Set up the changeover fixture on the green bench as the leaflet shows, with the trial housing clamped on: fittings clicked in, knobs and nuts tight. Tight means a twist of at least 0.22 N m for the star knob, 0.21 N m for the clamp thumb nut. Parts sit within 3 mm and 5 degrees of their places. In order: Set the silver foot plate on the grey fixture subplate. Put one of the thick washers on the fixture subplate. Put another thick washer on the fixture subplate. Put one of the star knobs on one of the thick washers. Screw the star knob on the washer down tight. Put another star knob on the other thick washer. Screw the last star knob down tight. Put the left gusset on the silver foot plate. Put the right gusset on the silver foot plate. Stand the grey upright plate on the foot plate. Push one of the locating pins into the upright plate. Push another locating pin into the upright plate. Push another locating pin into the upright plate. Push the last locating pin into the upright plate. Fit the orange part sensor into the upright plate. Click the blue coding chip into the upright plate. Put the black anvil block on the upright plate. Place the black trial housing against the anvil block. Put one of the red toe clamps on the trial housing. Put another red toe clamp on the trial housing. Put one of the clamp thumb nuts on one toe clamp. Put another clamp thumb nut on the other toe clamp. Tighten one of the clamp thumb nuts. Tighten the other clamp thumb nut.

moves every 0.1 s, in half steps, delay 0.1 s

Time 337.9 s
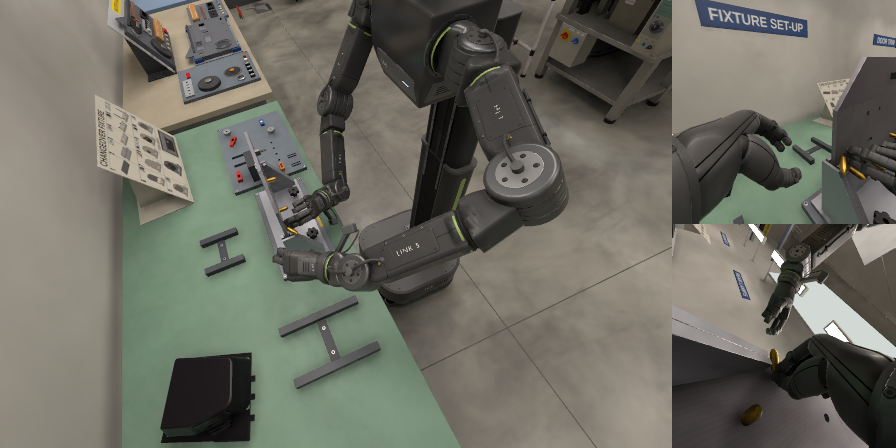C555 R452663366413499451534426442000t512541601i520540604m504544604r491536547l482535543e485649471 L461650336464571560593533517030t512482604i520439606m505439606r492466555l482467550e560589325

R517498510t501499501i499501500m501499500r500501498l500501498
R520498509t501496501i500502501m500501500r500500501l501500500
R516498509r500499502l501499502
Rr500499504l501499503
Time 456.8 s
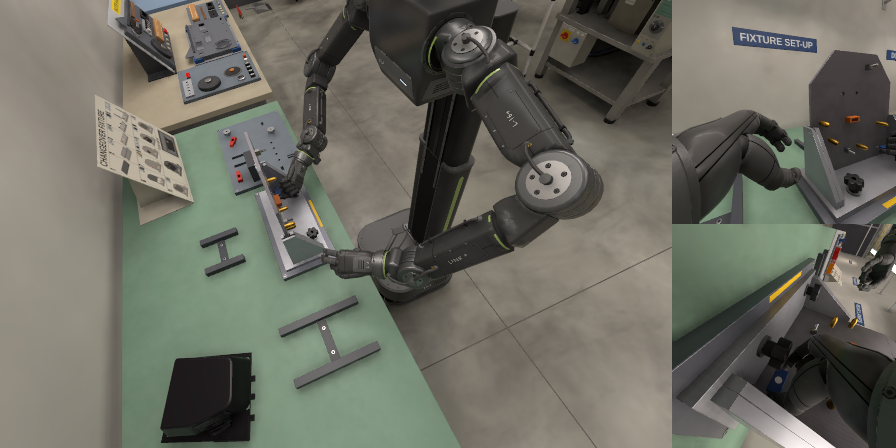C555 R435689417414546480525505403020t513517604i513560605m505538553r491536547l482535542e472645519 L482665343444562556583546532030t512482604i520439606m505439606r492466555l482467550e576596329

hold
R500500503497504505500t501513497i501488497
R500502503494506513500i501487497
R502502504492508519500t501514497
R501502506492508521500t502517496i502483495
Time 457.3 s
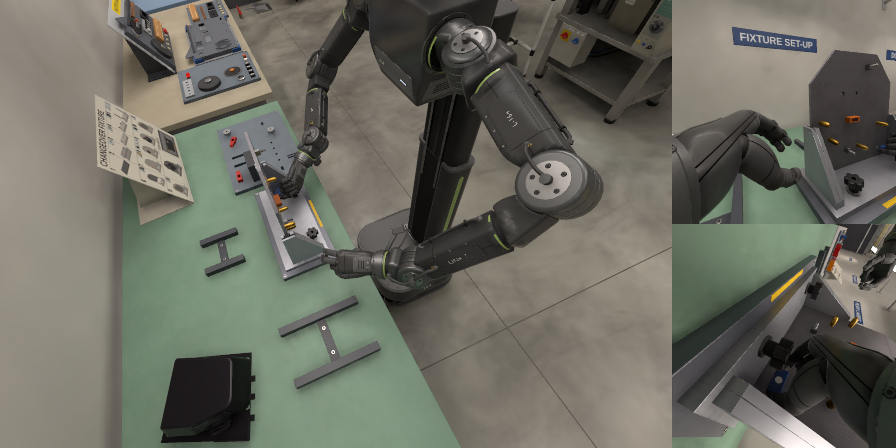C555 R435689417412542481523504403020t513517604i513560605m505538553r491536547l482535542e473646519 L482665343444562556583546532030t512482604i520439606m505439606r492466555l482467550e576596329

R499502504494508515500t502520495i503480494
R496502502t502523494i503477493
R494502501499502504500t503526492i504474491
R496502499499498502500t502518496i502482495
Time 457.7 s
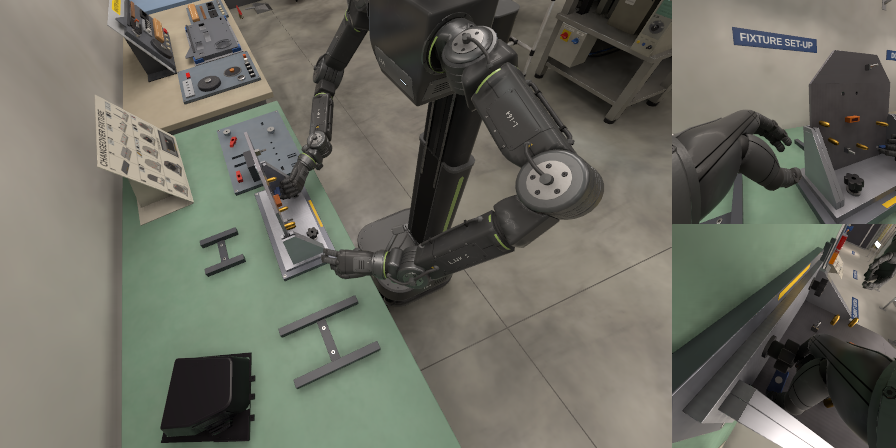C555 R435689417408535483519503402019t513517604i513560605m505538553r491536547l482535542e478650518 L483665343444562556583546532030t512482604i520439606m505439606r492466556l482467550e576596329

R498500499500496500500t501513497i501487497
R498500499500496497500
R498498499501494491500t502513497
R497494500500492486500
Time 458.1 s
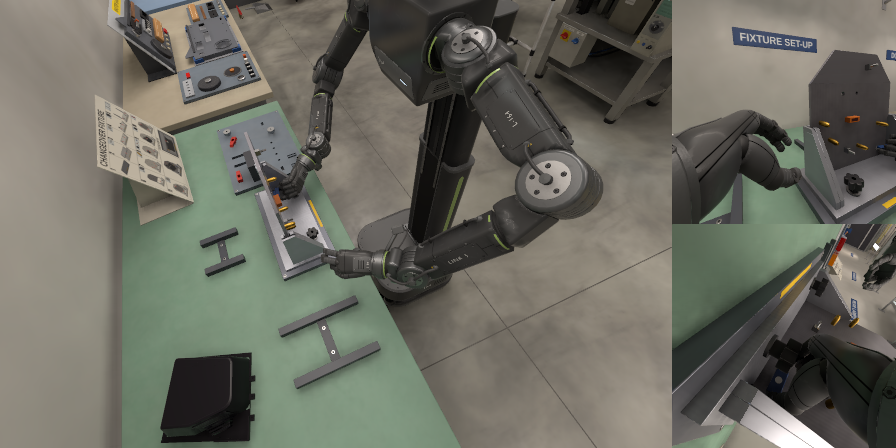C555 R434689417408535482520503402020t513517604i513560605m505538553r491536547l482535542e478650518 L482665343444562556583546532030t512482604i520439606m505439606r492466556l482467550e576596329

R496492502501492481500
R495492504503494482500t501515496i502485496
R495494504506494487500t500519495i503482495
R494496505507496493500t500522494i503479493
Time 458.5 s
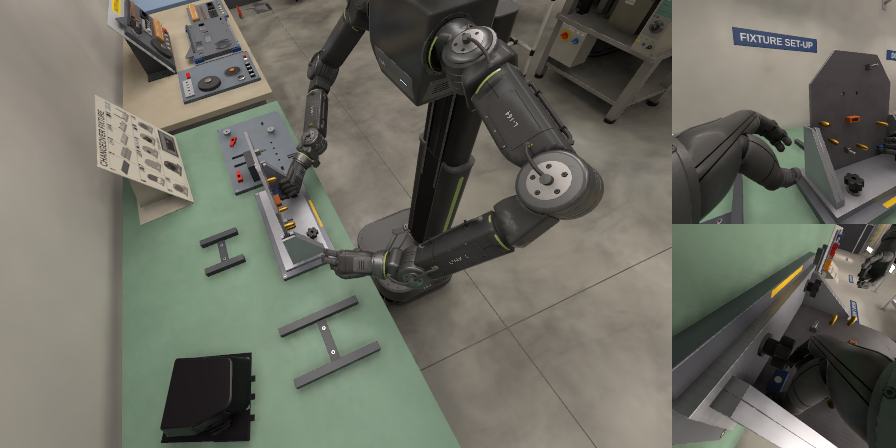C555 R434689416413544479524502403019t515517604i513560605m505538553r491536547l482535542e474647519 L483665343444562556583546532030t512482604i520439606m505439606r492466555l482467550e576596329

R495496504510498497500t500525493i503476492
R495496504510498497500t501527491i504473490
R495496504t501530489i505470488
R495498504502498497500
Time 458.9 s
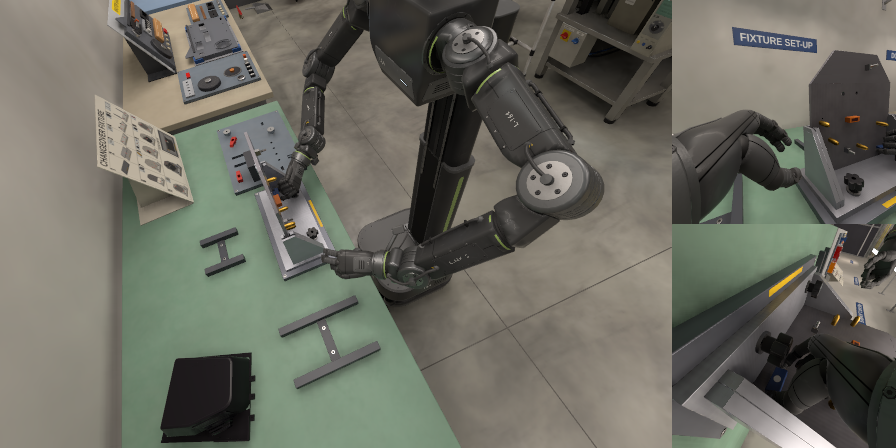C555 R434688416414547480525506403018t513518604i521559606m505538553r491536547l482535542e471644518 L483665343444562556583546532030t512482604i520439606m505439606r492466556l482467550e576596329

R495500504496498495500t506529489
R492498504493498495500
hold
R491500506496500499500
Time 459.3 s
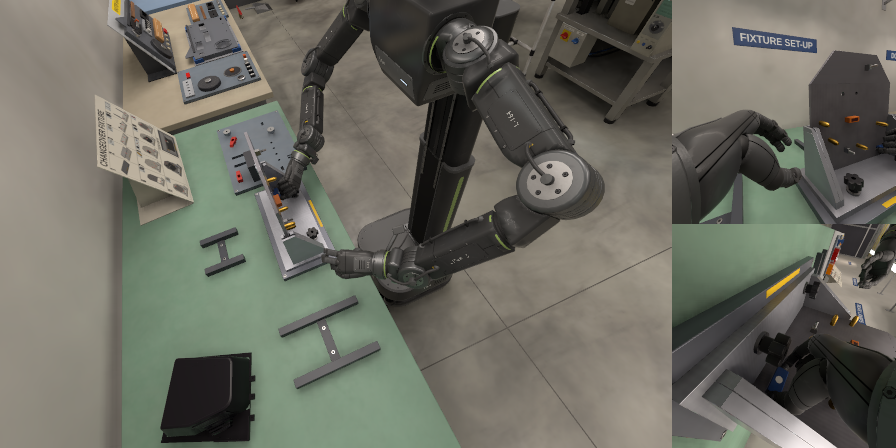C555 R434688416415549479526504404018t513518604i514560605m505538553r491536547l482535542e470643519 L483665343444562556583546532030t512482604i520439606m505439606r492466556l482467550e576596329

hold
hold
hold
R489502502t504535485i505466484
R487502498t505540480i506461479
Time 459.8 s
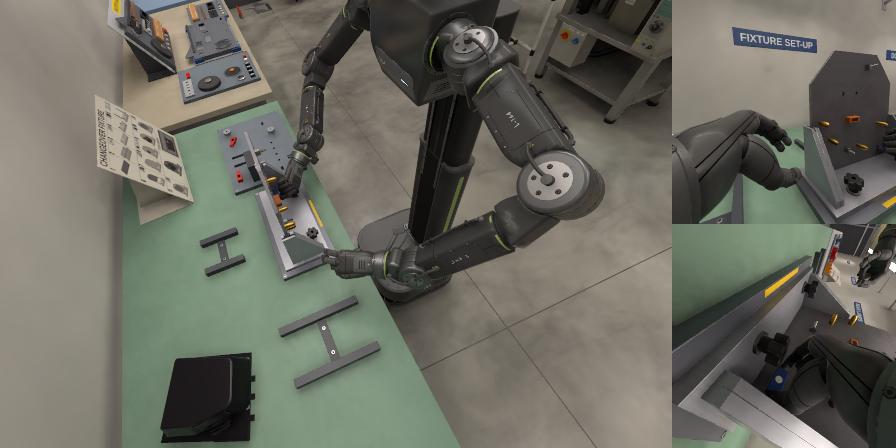C555 R434688416415549479526504403018t514518604i513560605m505538553r491536547l482535542e470643519 L483665343444562556583546532030t512482604i520439606m505439606r492466555l482467550e576596329

R481504496t505541479
R473504496i507461479
R473506496
hold
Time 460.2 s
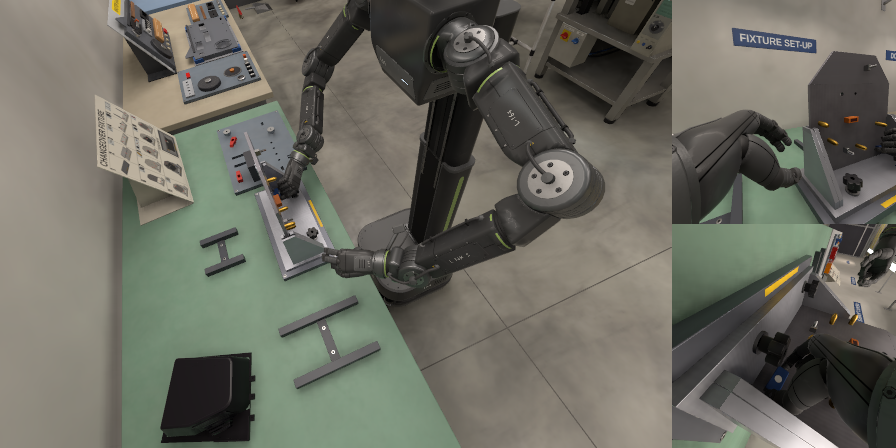C555 R433688416415549479526503404018t517517604i513559604m505538553r491536547l482535542e470643518 L483665344444562556583546532030t512482604i520439606m505439606r492466556l482467550e576596329

R481504499
R489502502
R495502504
R498500506
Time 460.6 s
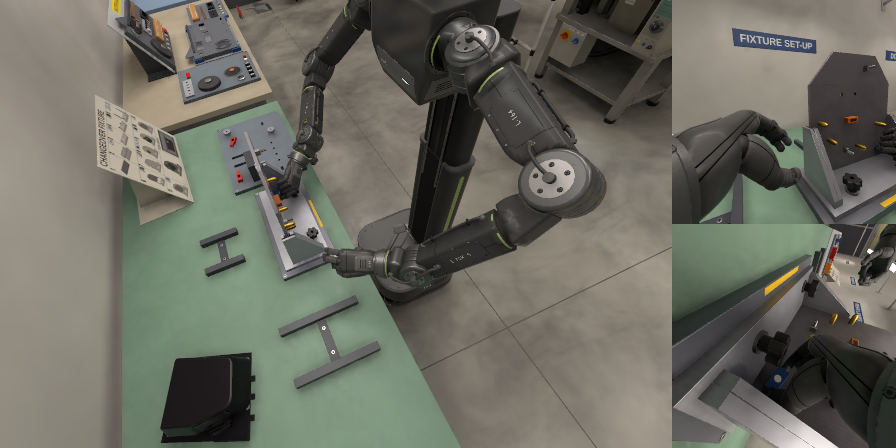C555 R433688415415549479526503404018t520517604i512558604m505538553r491536547l482535542e470643518 L483665344444562556583546532030t512482604i520439606m505439606r492466555l482467550e576596329

R498500506
hold
hold
hold
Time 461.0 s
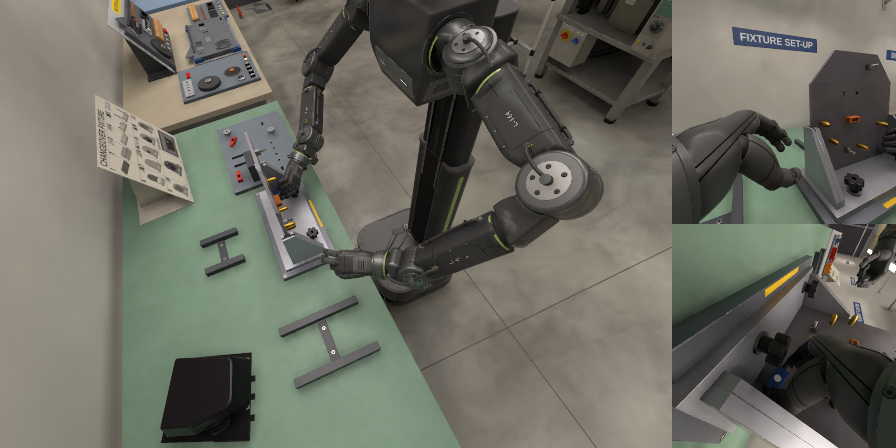C555 R434688416415549479526503404018t520518604i512559604m505538553r491536547l482535542e470644518 L482665343444562556583546532030t512482604i520439606m505439606r492466555l482467550e576596329

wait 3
R501500506t498536485i507466484
R507500507t497532488i506469487
R510500507t496529489i505472489e500500503
R513498506t497527491i505474490e499498504
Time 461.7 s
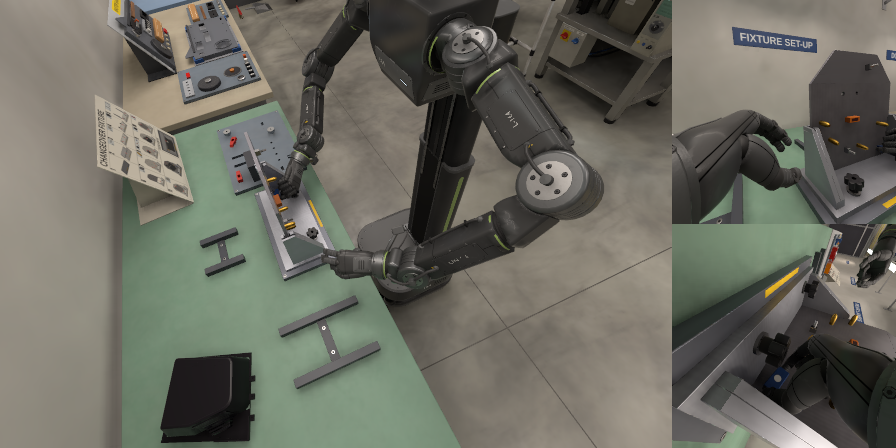C555 R434689416415549479526503404018t519518604i512559604m505538553r491536547l482535542e470644519 L482665343444562556583546532030t512482604i520439606m505439606r492466555l482467550e576596329

R511498508t499525492i505475491
Rt500521494i502478493
Rt502513497i498486496
R502498501t504509499i496490498
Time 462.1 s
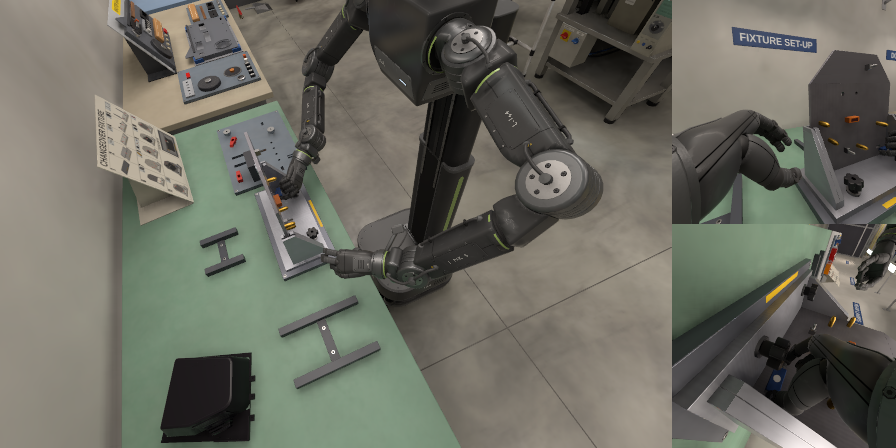C555 R435689417415548479526503404019t514517604i518560605m505538553r491536547l482535542e471644520 L482665344444562556583546532030t512482604i520439606m505439606r492466556l482467550e576596329

hold
Rt502510498i500491498
hold
hold
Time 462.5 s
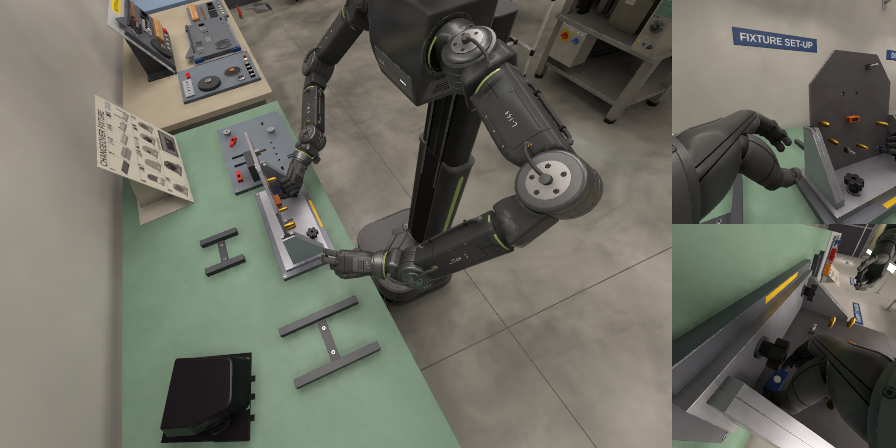C555 R435688416415548478526503404020t518516605i512560605m505538553r491536547l482535542e470644519 L482665343444562556583546532030t512482604i520439606m505439606r492466556l482467550e576596329

hold
R502500501501500506500
R502500501504502512500
R502502501505504521500
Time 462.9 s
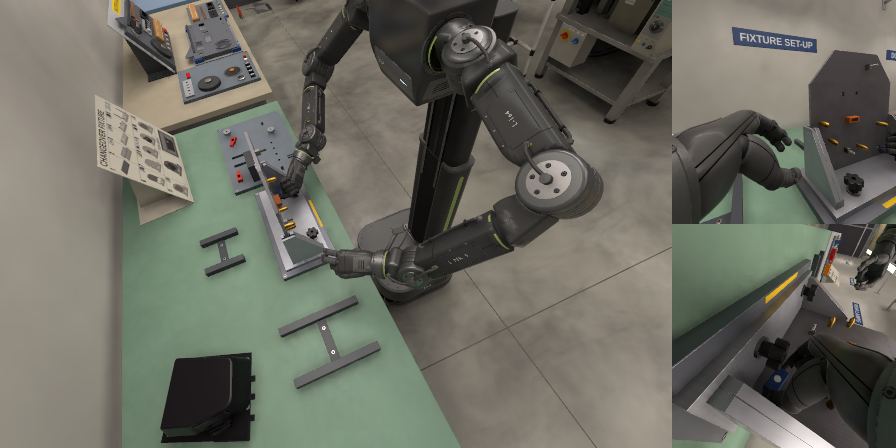C555 R435688417415548479526503404020t519517604i512560605m505538553r491536547l482535542e471644519 L482665343444562556583546532030t512482604i520439606m505439606r492466556l482467550e576596329

R503502502505504523500
R503502502506504526500
R503502502508504527500
R502502504507504525500
